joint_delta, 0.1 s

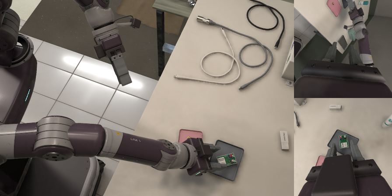R joints -17 78 -5 53 -120 -11 112, 740 54 59, 65 37 -66, 49 -87 0, 46. L joints 18 17 -3 136 83 47 131, 443 146 239, 49 -60 -63, 39 -50 77, 40. Torso joints 714. Camera 686 -344 1123, -17 45 -88, 96 27 -5

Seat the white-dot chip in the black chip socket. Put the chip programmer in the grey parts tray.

R503422525563541502456500
